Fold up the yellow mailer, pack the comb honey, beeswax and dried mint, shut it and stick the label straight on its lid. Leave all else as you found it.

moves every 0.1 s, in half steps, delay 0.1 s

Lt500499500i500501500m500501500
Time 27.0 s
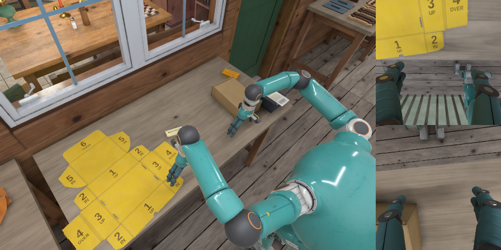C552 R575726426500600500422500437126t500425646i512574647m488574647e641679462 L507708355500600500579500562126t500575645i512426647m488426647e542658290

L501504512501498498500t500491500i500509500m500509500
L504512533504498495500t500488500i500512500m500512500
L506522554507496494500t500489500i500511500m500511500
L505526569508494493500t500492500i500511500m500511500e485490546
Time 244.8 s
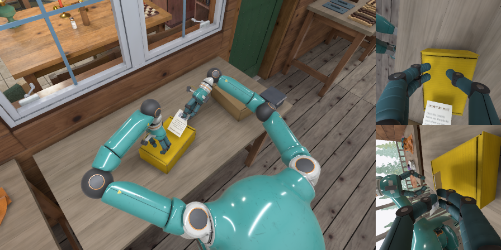C552 R501708423448550431530587540000t500491645i512504646m488503645e590701427 L478714385507600496417509555029t500524645i512477647m488477647e438670324

R454536456
R473540468503500499500
R487540481506500496500
R496538494510500493500
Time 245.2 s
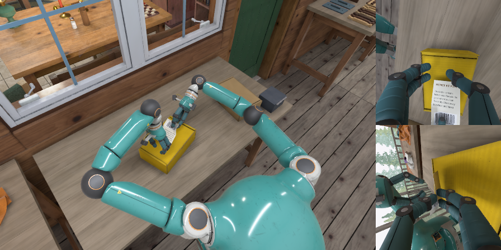C552 R492715415452551428528586543000t500490645i512504646m488503645e584704424 L478714385507600496417509555029t500524645i512477647m488477647e438670324

R501532503512500493500
R504524506512502493500
R504514506512500493500
R502506505
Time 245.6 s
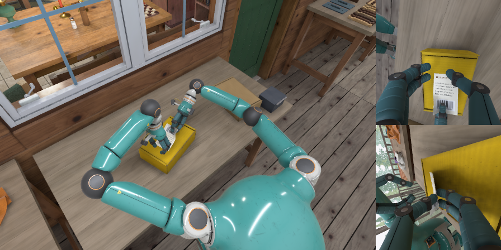C552 R492722415455560433533580549000t500490645i512504646m488503645e584704424 L478714385507600496417509555029t500524645i512477647m488477647e438670324

R502502501
hold
hold
L511512514
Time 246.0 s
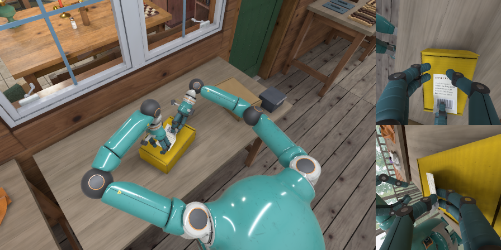C552 R492722415456561434534579551000t500490645i512504646m488503645e584703424 L478714385507600496417509555029t500524645i512477647m488477647e438670324

L523526531
L532538546
L534542549
L527534537
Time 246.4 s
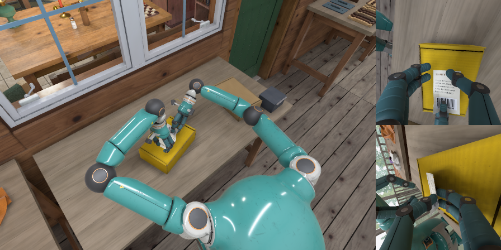C552 R492722415456561434534579551000t500490645i512504646m488503645e584703424 L483720392507600495417509555029t500524645i512477647m488477647e441672334

L515522520
L505512509
hold
hold
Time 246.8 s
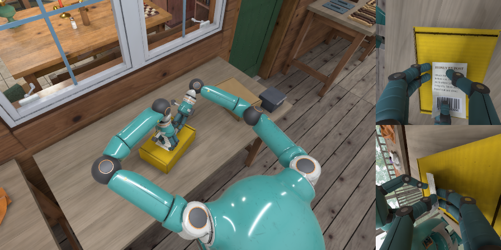C552 R492722415456561434534579551000t500490645i512504646m488503645e584703424 L486724396508600495417509555029t500524645i512477647m488477647e442673337

hold
L503506499
L504510500
L504508502
hold
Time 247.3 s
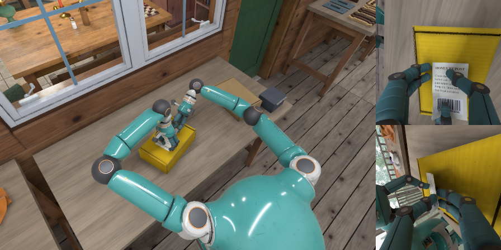C552 R492722415456561434534579551000t500490645i512504646m488503645e584703424 L487725396508600496417509555029t500524645i512477647m488477647e442674337

hold
hold
L500502500499500502500
hold
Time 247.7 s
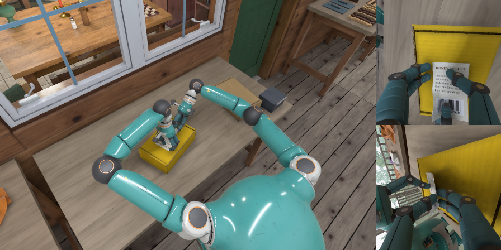C552 R492722415456561434534579551000t500490645i512504646m488503645e584703424 L487725397507600495417509555029t500524645i512477647m488477647e442674337

L500504500500500500500
L500506500
L500506500
L500504500
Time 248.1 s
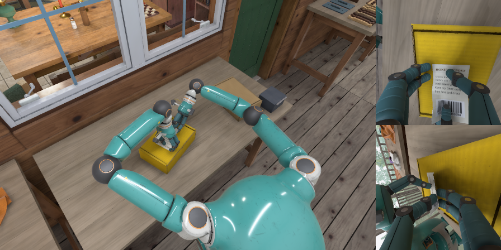C552 R492722415456561434534579551000t500490645i512504646m488503645e584703424 L487726397507600495417508555029t500523645i512477647m488477647e442674337

hold
hold
Rt500501499i500498499m500499499
Rt500501500i500499500m500499500 L501504498
Rt500499500i500502500m500502500
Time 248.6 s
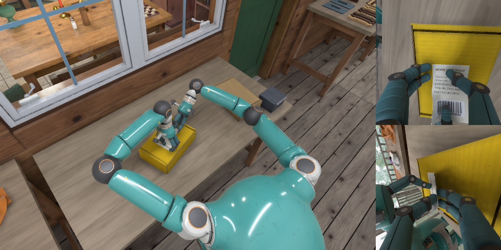C552 R492722415456561434534579551000t500490645i512504646m488503645e584703424 L487726397507600496417508555029t500523645i512477647m488477647e442674337

Rt500497500i500503500m500503500
Rt500496500i500505500m500504500 L498502499
Rt500493500i500511500m500510500
Rt500495500i500512500m500512501
